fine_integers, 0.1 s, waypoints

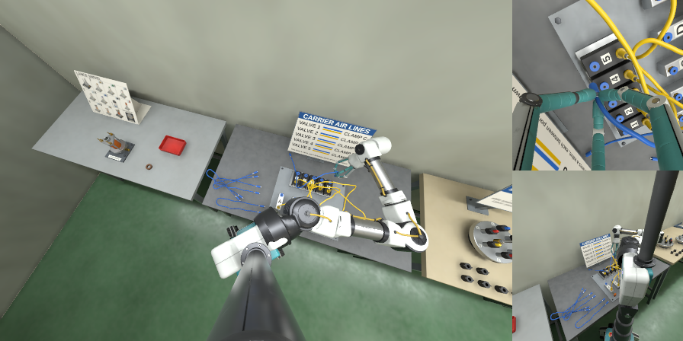R 111 -617 179, 2 21 -98, 17 96 21, 3, tips 0 -9 199, 6 4 200, -5 4 199. Base. Head -28 69. Camera 20 -39 1138, 32 -16 -93, -46 -89 -1
11142,-61737,17943,2766,31111,3281,258,0,-913,19924,555,441,19964,-537,426,19945,0,0,0,-4822,12000

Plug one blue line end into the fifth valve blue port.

9353,-61584,15231,2977,31138,3066,548,0,311,19509,-1056,-657,19251,981,-577,19233,47,27,5,-4782,12000
